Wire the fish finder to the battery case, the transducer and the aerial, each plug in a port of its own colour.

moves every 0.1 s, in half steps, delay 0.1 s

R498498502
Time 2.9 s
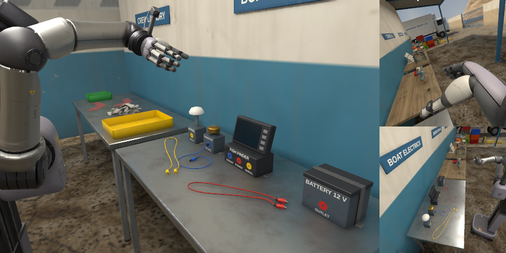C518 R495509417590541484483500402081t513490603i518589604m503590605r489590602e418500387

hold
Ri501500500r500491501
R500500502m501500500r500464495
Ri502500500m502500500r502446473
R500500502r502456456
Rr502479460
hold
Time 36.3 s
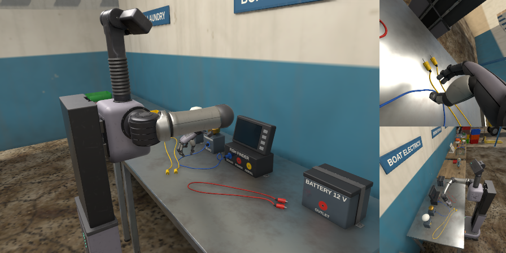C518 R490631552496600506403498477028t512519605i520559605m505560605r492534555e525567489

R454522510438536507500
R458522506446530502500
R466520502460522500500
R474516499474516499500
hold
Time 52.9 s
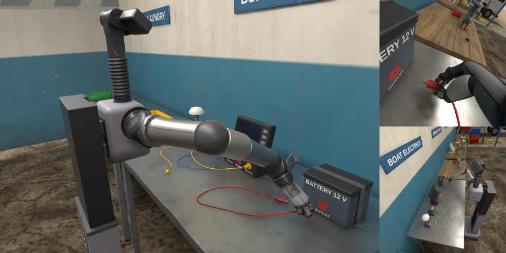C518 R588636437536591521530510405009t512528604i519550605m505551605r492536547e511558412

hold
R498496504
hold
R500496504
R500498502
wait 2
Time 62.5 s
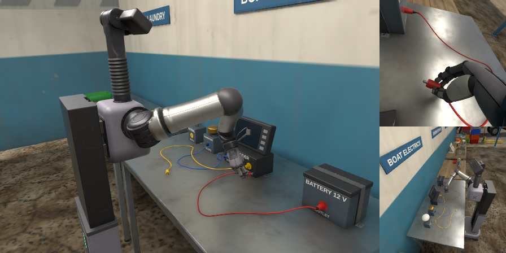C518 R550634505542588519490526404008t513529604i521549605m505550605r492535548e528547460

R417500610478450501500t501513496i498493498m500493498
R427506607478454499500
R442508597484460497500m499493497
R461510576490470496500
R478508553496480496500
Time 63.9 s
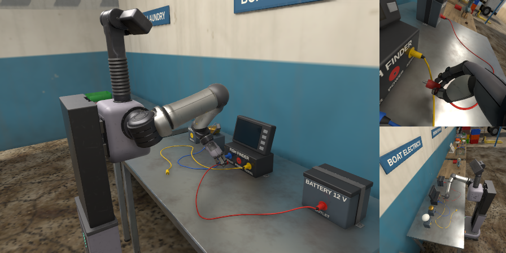C518 R532635532536591521529511405009t513528604i520549605m505550605r492536547e522548490

R506502502
R516504509500498500500
R531508517
R543508526
R547508528498498500500
R545508526
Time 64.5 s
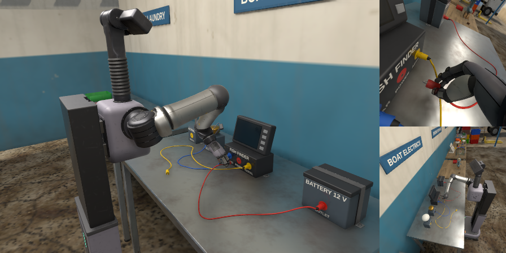C518 R537637535536591522530511405009t513528604i520549605m505550605r492536547e522550491

R537504522
R529502517
R521498515
R516498511
R512498509
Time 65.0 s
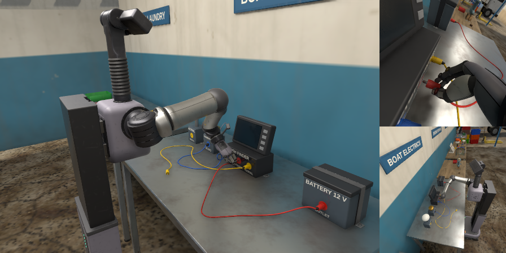C518 R545638539536591521531510405009t512528604i520549605m505550605r492536547e522553493

R510498506t503515494i498493497
Rt503517493i498492496m500492496
Rt504519493i498491496m500490496
Rt504519493i498490496m500489495
hold
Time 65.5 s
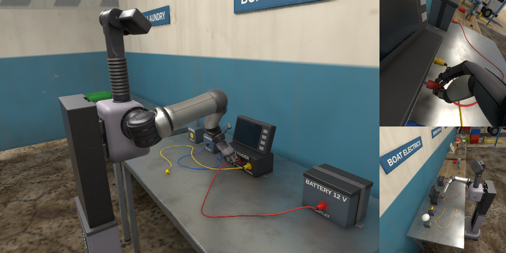C518 R546638540536591521531510405008t511529604i519549605m505551605r492536547e522554494

hold
R506498508t506526488i498486494m499485493
R507498512t506527486i498485493m499484492
R513498517t506528486i498484493
R519498521
R523498523502498498500
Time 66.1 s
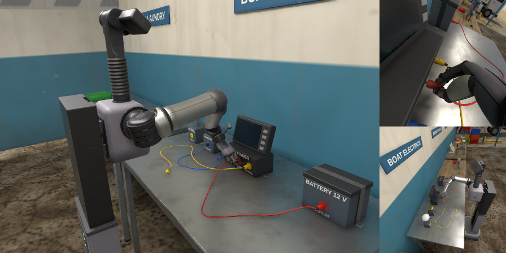C518 R546638540536591520530509405007t512531604i519549605m506551606r492536547e521554494

R521500523t504528486i497486494
hold
R519500519
hold
hold
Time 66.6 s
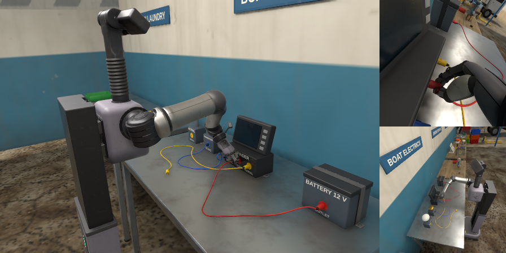C518 R547637541535591520530509405007t511531604i519550605m506552605r492536547e521555495

R515500515
R512500511t504521490i499488495m499487494
R506500506t501507498i500496499m499495499
R500500500t500499500i500501500m500501500
R494496496t500498500i499502500m501502500
R486492491t500497500i499503500m501503500
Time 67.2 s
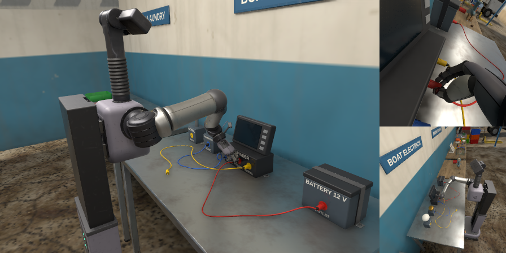C518 R547637541536591521531510405010t511529604i520552605m505553606r492536547e521554495

R472482489500504500500t500496500i499504500m501504500
R454470488502510504500t500491500i500508500m500507500r500499504
R432462493506522510500t501492500i501505500m499504500
R414460496509532516500i501503500r500499504
R400466503517546523500i501501500r500499505
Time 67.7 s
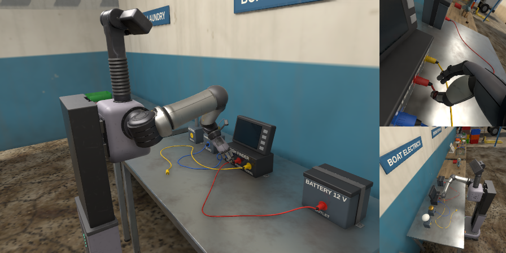C518 R539633540534592521523513404026t512521604i519559605m506560606r492535550e521550493

R392472507527554527500
R391480511537560530500
R395486513545562530500t500499501r500500502
R397494515547562532500e524516453
R399498519544564536500
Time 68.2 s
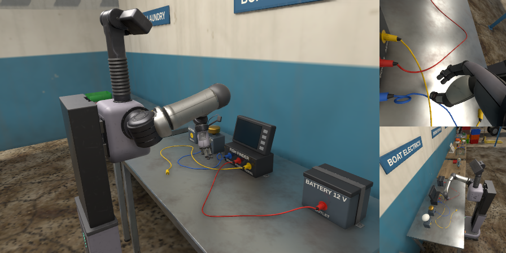C518 R517628542526592530480536409028t512519604i520559605m505560606r492534555e523548488

R401502522536564540500
R405502524524566541500
R409504526506564540500
R413506526488562540500
R421508526468558537500
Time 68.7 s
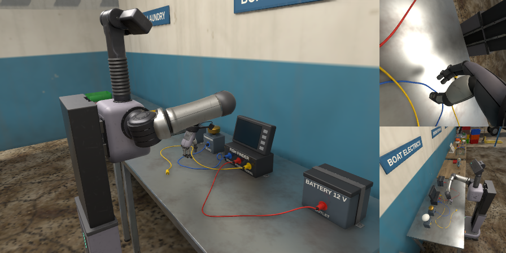C518 R496628546518591537431538438028t512519605i520559605m505560606r492534556e527553482

R429508527454554534500
R437510525445552530500
R441512523439550525500
R441516521437550519500
R441520517437548515500
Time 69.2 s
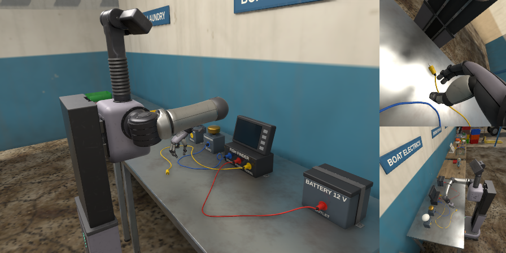C518 R481631550503600497406502465028t512519605i520559605m505560606r492534556e522562495

R441524513443544511500
R446528510452540508500
R456526506466530502500
R468520503478522501500e487532513
R482512499
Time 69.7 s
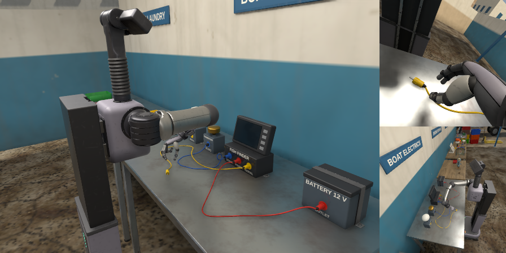C518 R469636552490592462401488497028t512519605i520559605m505560606r492534556e514571506

hold
hold
R498498500
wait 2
R498504496500504498500
R498510490500508498500
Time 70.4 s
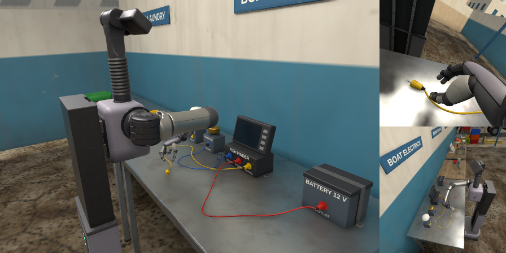C518 R468637551489591459401488500028t512519605i520559605m505560606r492534556e514573506

R499520478500514498500
R499528470500516500500
R498536466500516500500
R495536468500512500500
R493532472
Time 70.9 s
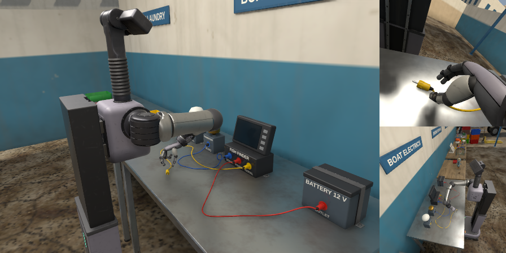C518 R468642546486591461401489510028t512519605i520559605m505560606r492534556e518574502

R493526478t501506500i500496500m500495500
R495518486i500495500m500494500
R496512492t500506500m500494500
Rt500505500i500495500m500494500
Rt500505500i500495500m500494500
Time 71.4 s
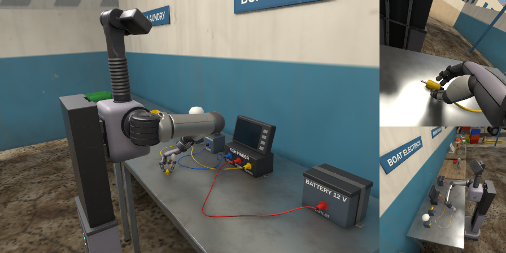C518 R467647543485591461401489512017t513525605i520555605m505554606r492534556e519576499

Rt500505500i500495500m500494500
Rt500500499i500495500m500499499
Rt500500499i500495500
Rt500507498i499498499m500496498
Rt501516496i499496498m500492498r500500498
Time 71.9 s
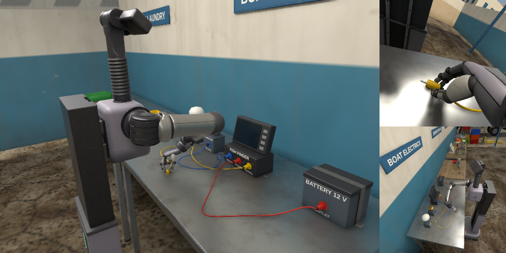C518 R467647543485591461401489512012t513525605i521549606m505551605r492534556e519577499

Rt502523492i498492496m499489496
Rt502524491i498490496m499488495r500500497
R500500500t502522491i498489496m499488494
R506494498502498500500r500500498
R514486495506496498500r500500498
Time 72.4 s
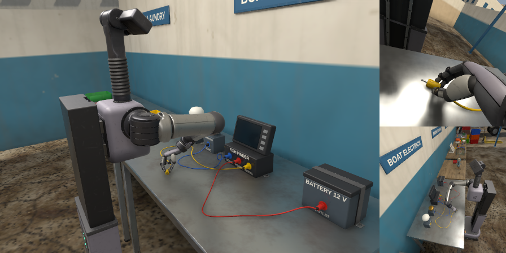C518 R467647543485591461401489512008t513529605i520550605m505550606r492534553e519577499

R529472485514490497500r500500498
R541460478524482493500
R555452468537474488500r500500498
R562452463547468484500
R566458459555466478500
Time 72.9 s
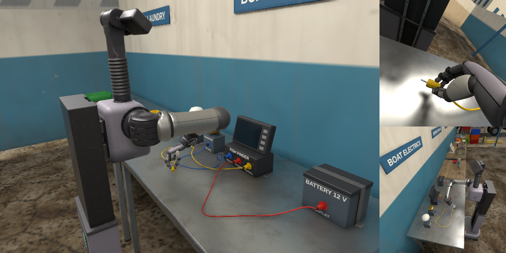C518 R475640539493597475400493499008t513529604i520550605m505550606r492534550e524570492

R564466457559466475500m500488494r500501498
R564470455559466473500
R566474453555464468500
R572476451548462466500
R578478449536460464500r499501499
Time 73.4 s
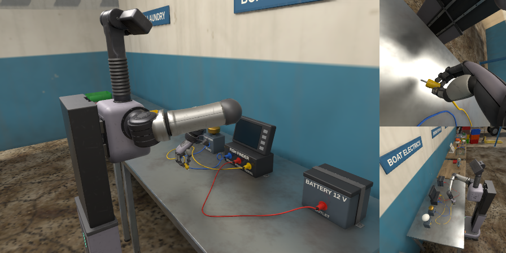C518 R491634531513597518405518475008t513529605i520549605m506550606r492535548e530558471

R589478446518456465500
R595480442498456466500
R599480442477456469500
R601482446461460472500
R598484448449462478500
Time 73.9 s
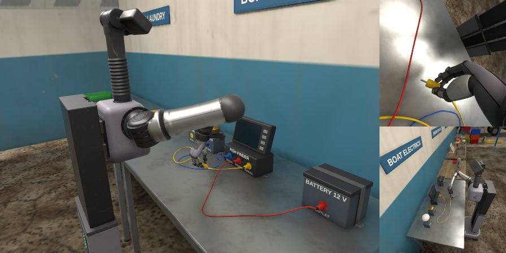C518 R511629519528591531424540448008t513529605i520549605m506550606r491536547e529551455

R596486452441464483500e498484550
R594490450439462485500e500494550
R592492452441462487500e500498550
R588496452451464486500
R578498457460468488500
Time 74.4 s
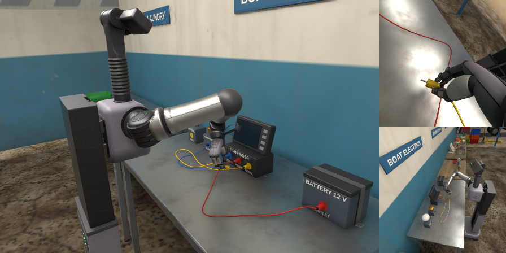C518 R532627507534594502448521417008t513529605i520549605m506550606r491536547e529548462

R560500467474476489500
R541500476484482491500
R521500487
R508500494t502521492m498487493
Rt501515495i498493497m499490495
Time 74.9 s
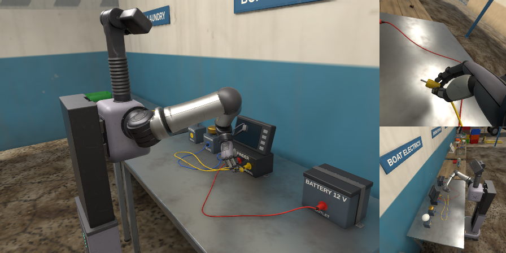C518 R543627501540591493463510408008t513529605i520549605m506550606r491536547e529547465

Rm499490495
hold
hold
hold
hold
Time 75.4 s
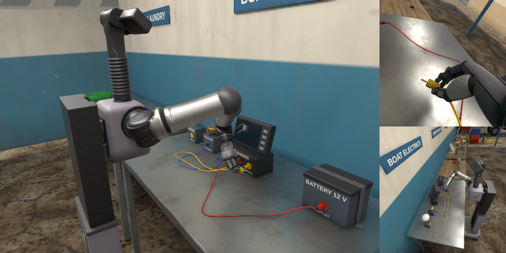C518 R543627501541591493463510408008t513528605i520550605m505549605r491536547e529547465

R496498502
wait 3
B500502503
B501507511
B503515524
B504524537
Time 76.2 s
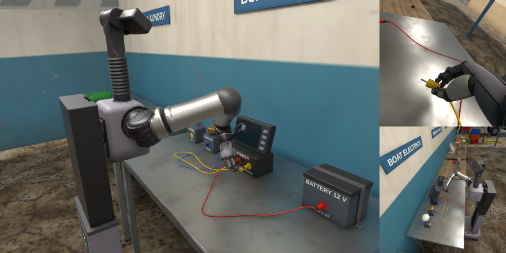C518 R542627504541591494464510407008t513528605i520550605m505549605r491536547e528547467

R498500508 B505532549
B505538559
B506543568
B506547574
B506550578
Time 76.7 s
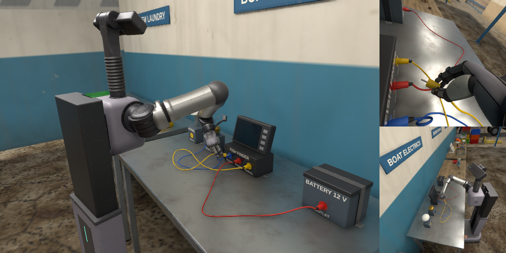C518 R528628545541591502484510402008t513528605i520550605m505549605r491536547e523548502

B506552580
B506552581
B506550578
B505546573
Rt500516495 B505542566
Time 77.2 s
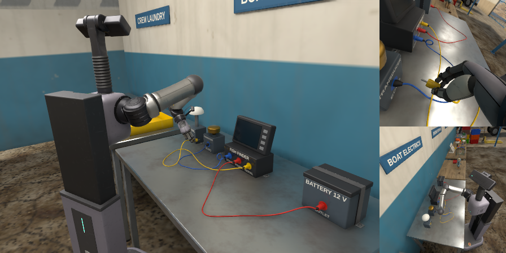C518 R495628595539591514512510401008t513528605i520549605m505549605r491536547e502548552

B505537558
B504530547
B503522535
B502514522
B501506510
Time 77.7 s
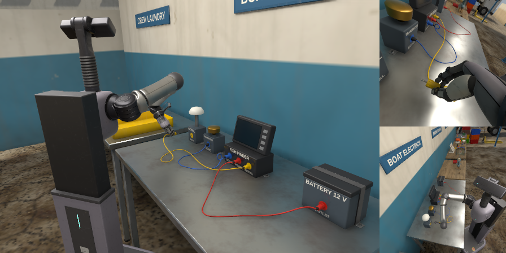C518 R467628620536591520529510405009t513528605i520549605m505549605r491536547e480548581

hold
hold
hold
hold
Rt499516494i499494498
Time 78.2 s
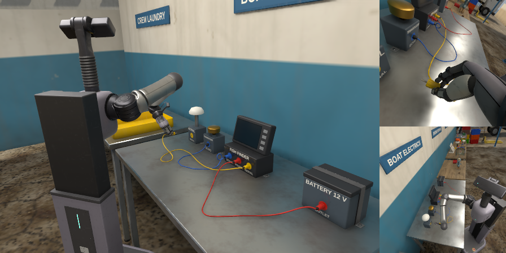C518 R466628620536591521530510405009t513528605i520549605m505549605r491536547e478548584

hold
hold
R504502502
R514506509
R527514517500498500500
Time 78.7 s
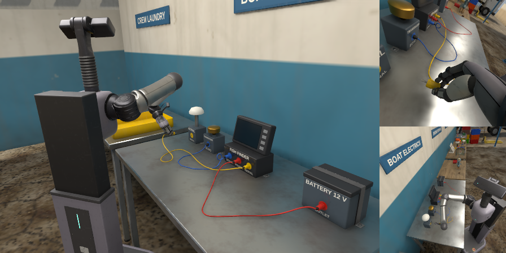C518 R467628621536591521530510405008t512528605i520549605m505549605r491536547e478548584

R541522526
R551528530498496500500
R554530534
R556530535498496498500
R554528534
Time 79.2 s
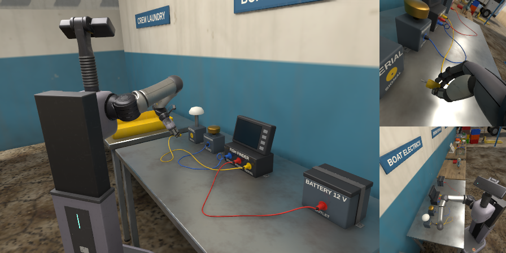C518 R477633627535591520532509406008t512528605i520549605m505549605r491536547e478551585

R551522530500496500500
R543516526
R535508522500498500500
R527504517
R521500513
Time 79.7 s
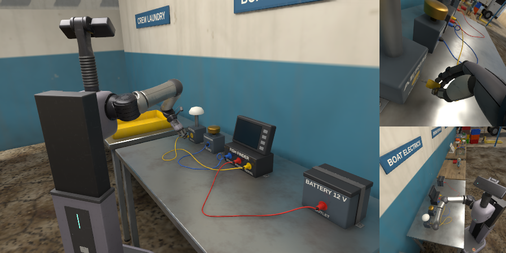C518 R487638633535592520533508406008t512528605i520549605m505549605r491536547e477556587

R516498511
R512496507
R508498504
Rt502518494i499493498m500489495
Rt502520493i499492498m500488494
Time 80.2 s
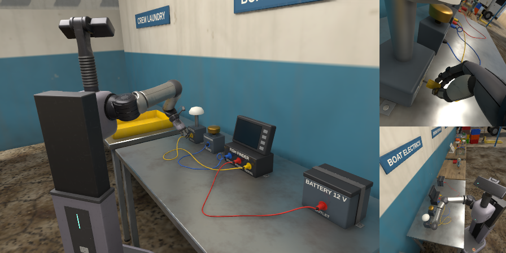C518 R489638635535592520534508406008t512528605i520549605m505549605r491536547e477557587

Rt503522491i498491497m499487493
Rm499487493
hold
Rt504525489i499489495m500485492
R506498506t504530486i498486494m499483490
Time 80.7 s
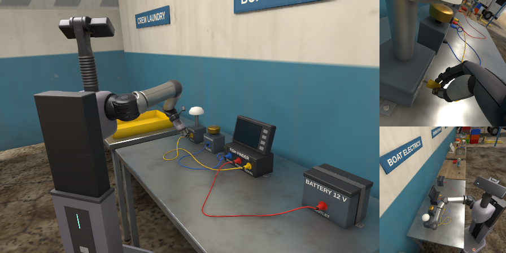C518 R490638635535592520534508406008t512529605i519549605m505549605r491536547e477557587

R508498508t504531485m500482490
R510498510t506532483i497486494m502485492
R513500513
R519500515
R523500517
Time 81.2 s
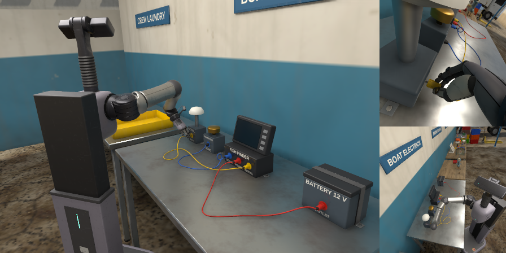C518 R490638636534592520533508406007t512530604i520550605m505550605r491536547e476558588

R525500519
R525500521
hold
hold
hold
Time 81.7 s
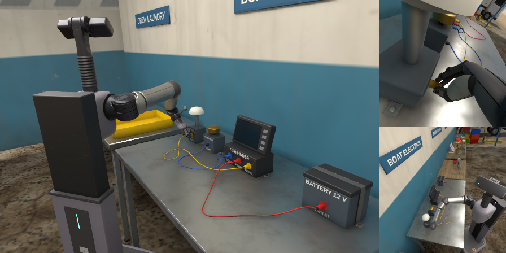C518 R492637636534592519533508406007t511532604i519551605m505552605r491536547e476559589

R515500513
R512500511t504522490i498488495m500486494
R506500506t501508498i499496499m500495499
R500498500t500499500i500501500m500501500
R492496496t500498500i500502500m500502500
R484490491t500497500i500503500m500503500
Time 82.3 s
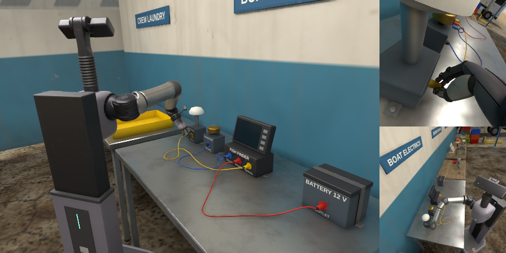C518 R492637636535592520533508406010t511530604i519552606m504553606r491536547e476558588

R473476483502498500500t500496500i500504500m500504500
R459458470506498502500t501495500i500504500m500504500r500499502
R442440449512496505500t501487500i500511499m501511499r501498505
R427428431520496509500t501480500i500518499m501518499r501498506
R414422410525494513500t501478501i500520500m501519500r500499505
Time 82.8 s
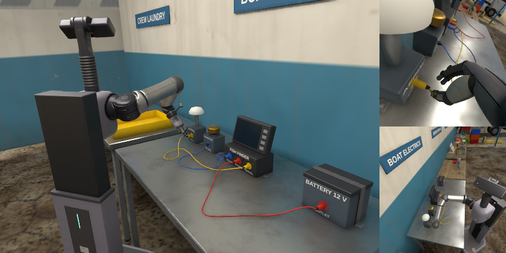C518 R484630631533591525535513407028t512521604i520561605m505562605r491534550e479552584

R408422400527494515500t501484500i500513500r500500504
R413430398523494513500e542464404
R422440408520496511500
R441458429514498507500r500500501
R460472452510500504500
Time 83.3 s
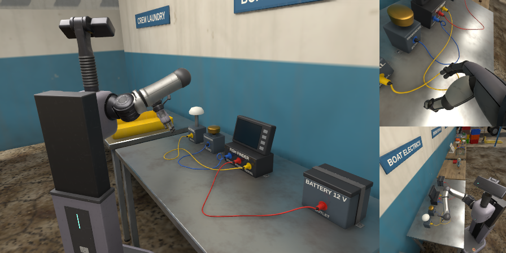C518 R467615611523587543537533413063t513502604i520577605m505578606r492534555e488541564

R479486475504500502500
R490492490
hold
hold
hold
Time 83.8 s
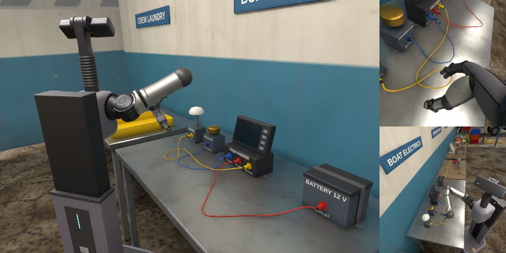C518 R463613607522586545536536414064t513501604i520577605m505578606r492534555e490540559

hold
hold
hold
hold
hold
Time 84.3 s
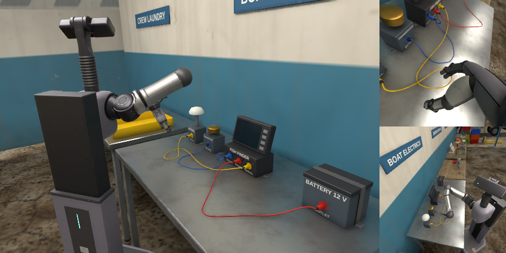C518 R463613607522587545536536414064t513501604i520577605m505578606r492534555e490540559

done
